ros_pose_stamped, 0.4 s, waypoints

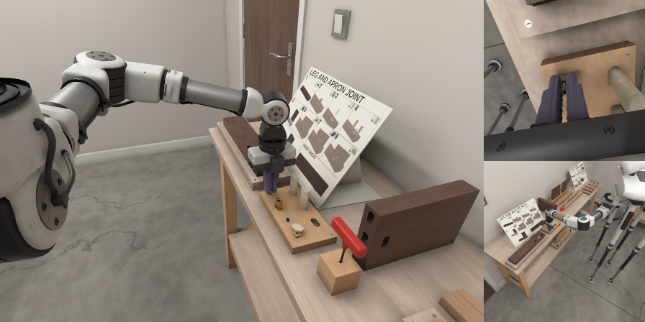R 747 96 44, 0 -1 -100, 91 -42 0, 7. Base. Camera 274 -323 507, 57 64 -52, 74 -67 -2
pose: {position: {x: 0.7468, y: 0.0959, z: 0.0442}, orientation: {x: 0.842, y: 0.539, z: -0.001, w: 0.003}}
gripper: {position: 0.0070}
base: {forward: 0.0000, left: 0.0000, turn_left: 0.000}

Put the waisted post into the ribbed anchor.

pose: {position: {x: 0.7475, y: 0.0972, z: 0.1001}, orientation: {x: 0.838, y: 0.546, z: -0.001, w: 0.003}}
gripper: {position: 0.0000}
